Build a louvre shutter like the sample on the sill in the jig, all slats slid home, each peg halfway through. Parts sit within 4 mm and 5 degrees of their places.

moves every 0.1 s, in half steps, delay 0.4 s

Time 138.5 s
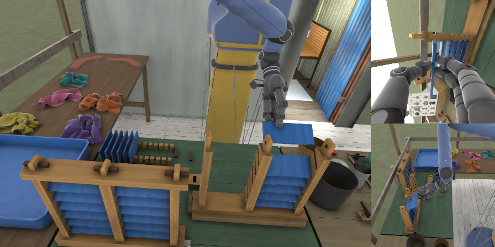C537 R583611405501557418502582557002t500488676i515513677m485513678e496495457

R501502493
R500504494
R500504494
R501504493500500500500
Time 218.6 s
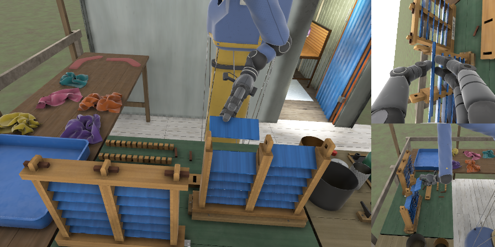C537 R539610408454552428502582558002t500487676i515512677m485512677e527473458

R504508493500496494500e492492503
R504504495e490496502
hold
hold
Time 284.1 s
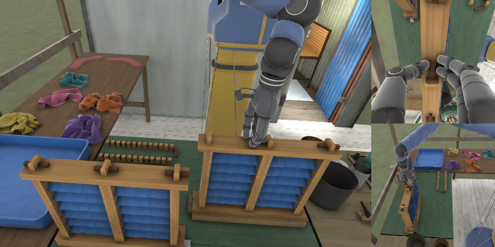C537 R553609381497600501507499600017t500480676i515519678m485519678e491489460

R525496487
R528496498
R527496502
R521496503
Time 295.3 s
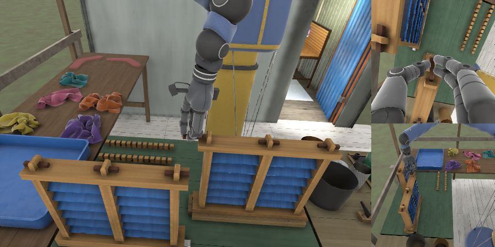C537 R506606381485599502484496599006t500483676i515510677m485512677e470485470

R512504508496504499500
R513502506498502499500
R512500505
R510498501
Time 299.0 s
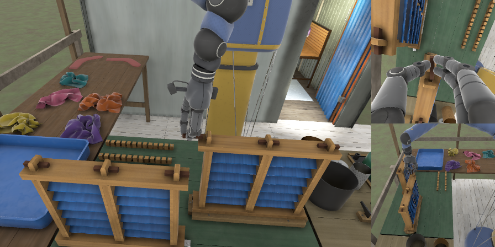C537 R506606382486599500489498599005t500483675i515510677m485512677e467486471

R511506502498498499500
R513508500
R511506502
R511502502499500502500
R511498502
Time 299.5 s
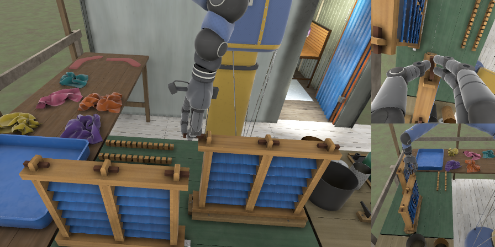C537 R507606382486599500489498599005t500483675i515510677m485512677e467486471

R508498499
R506498500
R504498501500504500500
R505498504501510498500
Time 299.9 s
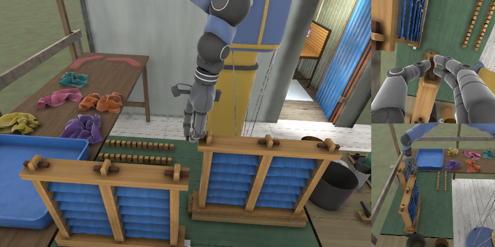C537 R509608382487599499488499599005t500483675i515510677m485512677e468487471

R505498507500514497500
R505498510500518497500
R508500509500518494500
R511500509501518493500
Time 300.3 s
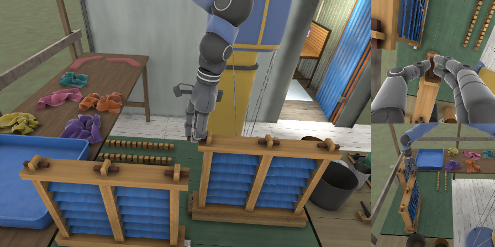C537 R510608382487599499489499599005t500483675i515510677m485512677e468487470

R511500509499514492500
R512500505499508492500
R509498505500504494500
hold
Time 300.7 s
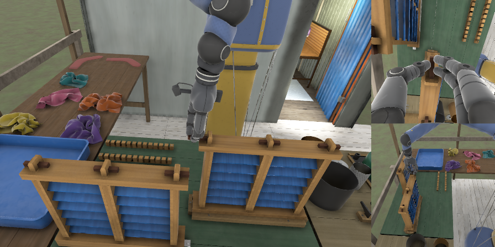C537 R510608383490599501501499600006t500483675i515510677m485512677e466489471

hold
R503498503
hold
R495496503502500501500
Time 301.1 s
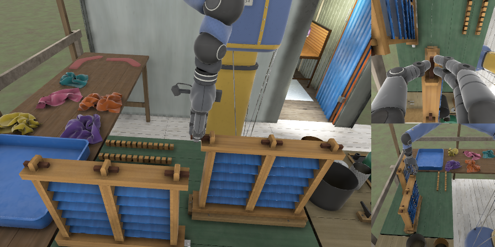C537 R512609384496600501509499600006t500483675i515510677m485512677e463491472

R485494503500500503500
R482494503500498503500
R486492504500494506500
R490488499499484507500
R494486495501476508500
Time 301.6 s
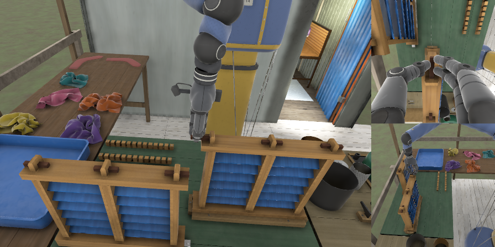C537 R512609384495600502509499600006t500483675i515510677m485512677e463491472

R495486496499476510500
R497488497498478509500
hold
R502494501500496503500
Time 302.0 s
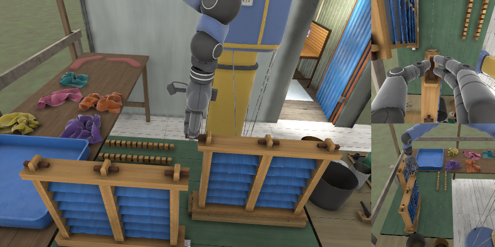C537 R508608383492600501503499600005t500483675i515510677m485512677e463489472

Re511500494
R503498503500500500500
R503498503t500510496i500490496m500492497
Rt500492506i500504504m500504504
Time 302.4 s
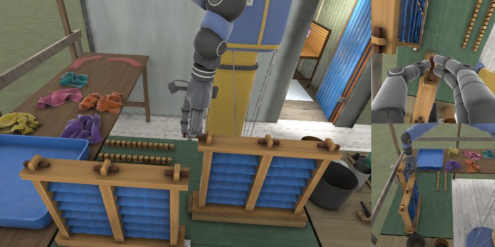C537 R506606382487599499488500599005t500483675i515510677m485512677e465486472

Rt500494506i500503504m500503504
Rt500496505m500502503
Rt500502502
Rt500505498i500496498m500496498
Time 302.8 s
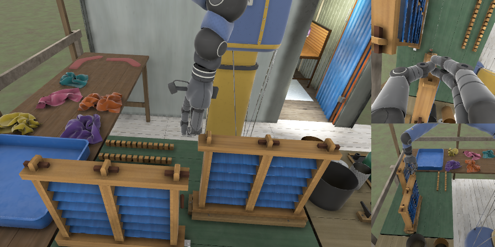C537 R506606382486599499488499599000t500494671i515503675m485504674e466486472

Rt500512494i500491496m500490496
Rt500512493i500490495m500490495
Rt500516492i500488494m500488494
R503496508500502500500t500512494i500491495m500491496
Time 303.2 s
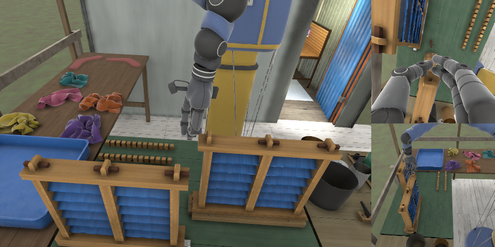C537 R506606382487599499488499599000t500489677i515507679m485507678e466486472

R503498527500512500500t500504497i500499498m500499498
R505498546500522500500t500490501i500512501m500512501e478502513
R505498565498528499500t500483502i500518502m500518502e475484520
R507498577500534497500i500515502m500516502e471484525
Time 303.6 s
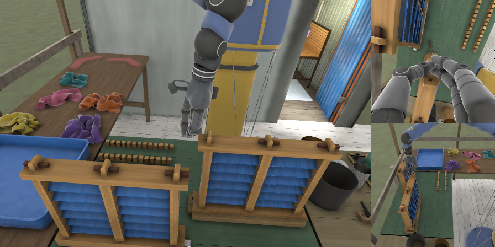C537 R506606382486599499488499599000t500493675i515504677m485504676e466486472

R506500582501536498500i500510501e461502527
R507502580501538498500t500497500e459512526
R507504572503538497500e461514524
R505508565503536497500e473496522
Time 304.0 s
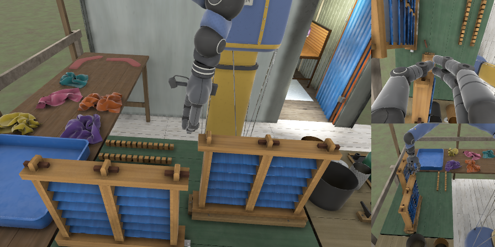C537 R507606391487599500502500600003t500486675i515512677m485512677e461484475

R503514558501536498500e481490518
R504518551501538498500e478506516
R502524541500538497500
R499530531500536497500
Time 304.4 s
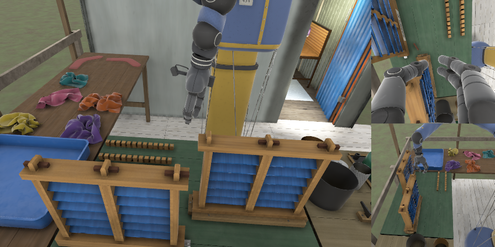C537 R507607408489599503530500595022t500477676i515521678m485521678e452484482

R496538523501536498500
R495542512500536500500
R496546502498536499500
R497550495498538499500e491542495
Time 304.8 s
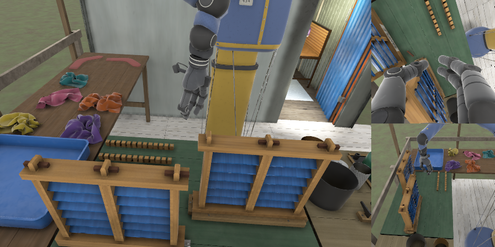C537 R508611418492600506555500583022t500477676i515522678m485521678e447484486

R494556489498538499500e498544490
R492560482496536499500e498550490
R491564479496536499500e498564490
R493562478496536499500e497568492
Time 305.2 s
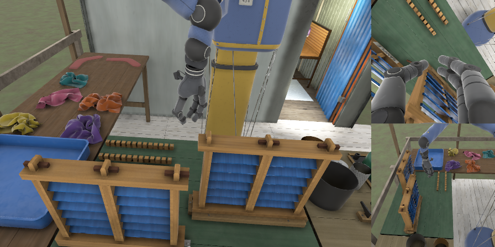C537 R506621421494600507576499565022t500477676i515522678m485521678e443492486

R493562478497536500500e501564490
R493560478497536500500e504554490
R494562479496536499500e504554493
R493560478496536499500e502554494
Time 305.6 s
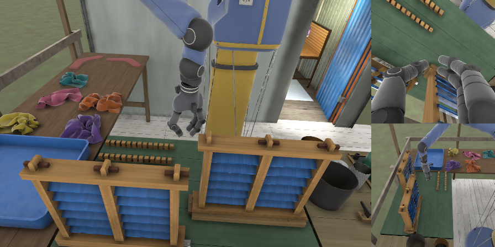C537 R504635416497600507591499541022t500477676i515522678m485521678e443502484

R491560479496536499500e504552493
R493560478496536499500e508552491
R493562478497536500500e513552491
R494560476496536499500e511552494
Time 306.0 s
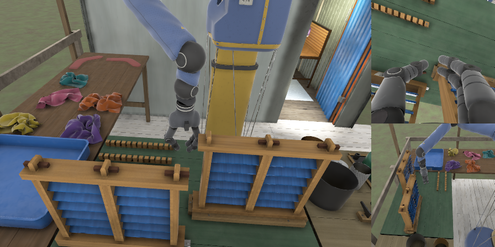C537 R502649411500600507599499515022t500477676i515522678m485521678e444514482

R495550475496536499500
R494546476497538500500
R494544476497536500500
R495534472494536500500
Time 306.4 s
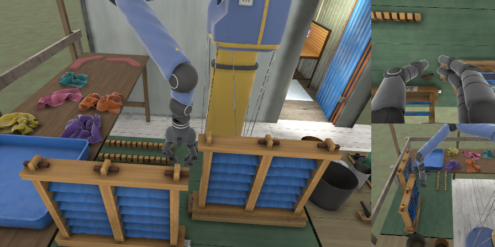C537 R500663406502600506599499487022t500477676i515522678m485521678e446524480

R496530470496536502500
R498526469496536502500
R499518467497536500500
R498514469497538500500e523526488
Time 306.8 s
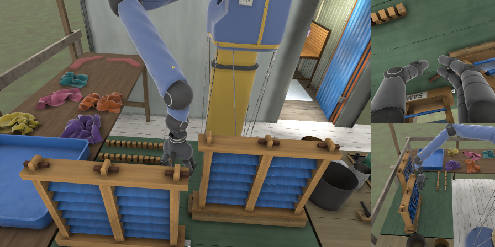C537 R498675400504600504592498460022t500477676i515522678m485521678e449534478

R499508465496538502500e528520482
R500504463497536503500e534514482
R500500463497536503500e534514482
R500500463496536502500e533518481
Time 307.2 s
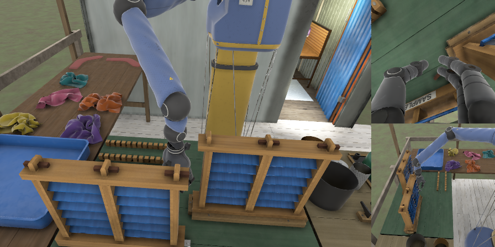C537 R497681392504600501577498437022t500477676i515522678m485521678e453541477

R499506467497534500500
R501512469499530502500
R501526477499522502500
R502532489499514502500
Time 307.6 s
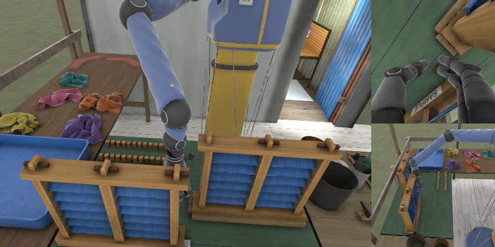C537 R497683384503600499556497417022t500477676i515522678m485521678e459544473

R501518498
R502502501
hold
hold
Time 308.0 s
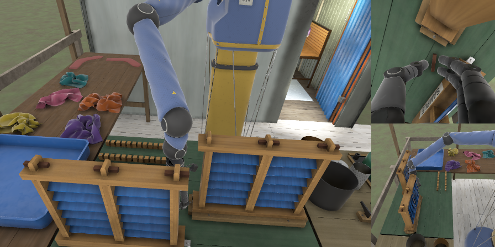C537 R496687377502600498537497407022t500477676i515522678m485521678e465549470

hold
hold
R502496501
R499496502
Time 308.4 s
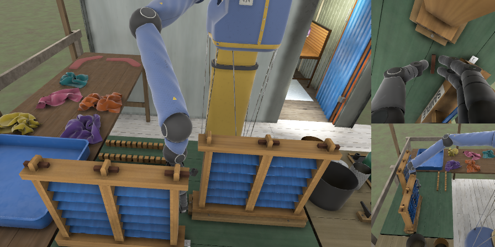C537 R496690376502600497534497406022t500477676i515522678m485521678e466551470

hold
hold
hold
R502512501499502502500
R500528503
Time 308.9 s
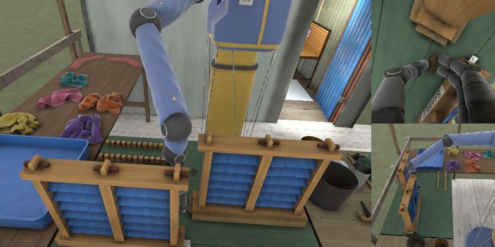C537 R496689376501600497534497406022t500477676i515522678m485521678e466551470

R502534504
R502528501497502500500
R502522501
R502516504
